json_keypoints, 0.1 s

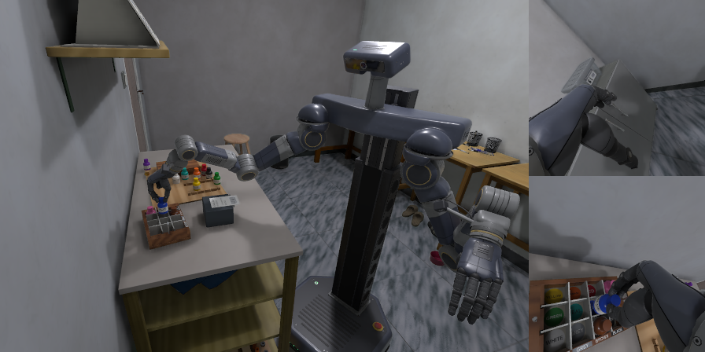R 603 -483 126, 0 0 -100, 57 -82 0, 13, tips 15 31 124, 23 57 125, 7 59 125, -10 43 56, -22 42 51. L 341 419 172, 20 4 -98, -96 -17 -20, 96, tips 15 12 123, 21 -106 124, 4 -106 125, -13 -107 122, -28 -104 102. Base. Camera 975 439 680, -63 -64 -44, -72 69 3
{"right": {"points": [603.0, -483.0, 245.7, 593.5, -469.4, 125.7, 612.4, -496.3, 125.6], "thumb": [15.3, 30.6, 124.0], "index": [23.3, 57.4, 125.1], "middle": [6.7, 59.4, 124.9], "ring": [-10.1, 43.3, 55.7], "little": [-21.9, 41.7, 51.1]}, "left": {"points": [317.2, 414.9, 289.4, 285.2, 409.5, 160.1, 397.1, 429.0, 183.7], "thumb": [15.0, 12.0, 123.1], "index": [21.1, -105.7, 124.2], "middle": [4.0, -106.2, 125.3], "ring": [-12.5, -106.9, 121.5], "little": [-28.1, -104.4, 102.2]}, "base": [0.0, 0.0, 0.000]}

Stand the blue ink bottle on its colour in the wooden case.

{"right": {"points": [602.5, -484.5, 241.9, 597.1, -475.6, 121.9, 608.8, -492.4, 121.9], "thumb": [16.5, 49.4, 118.1], "index": [21.5, 47.7, 121.3], "middle": [6.1, 50.5, 120.9], "ring": [-10.2, 43.5, 55.5], "little": [-21.4, 41.2, 51.8]}, "left": {"points": [317.1, 414.6, 289.5, 285.2, 409.1, 160.2, 397.1, 428.6, 183.7]}, "base": [0.0, -0.2, 0.000]}
